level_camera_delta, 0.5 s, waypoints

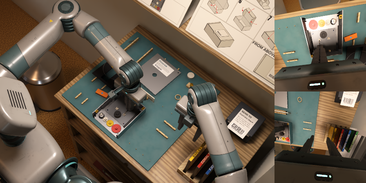R 218 1145 511, 0 100 0, 75 0 -66, 56. L 9 1283 680, 0 100 0, -74 0 67, 2. Base. Camera 1331, 3 86 51, 100 -3 0

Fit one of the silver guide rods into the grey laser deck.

R500501500 L500508500500499500499 B500500500
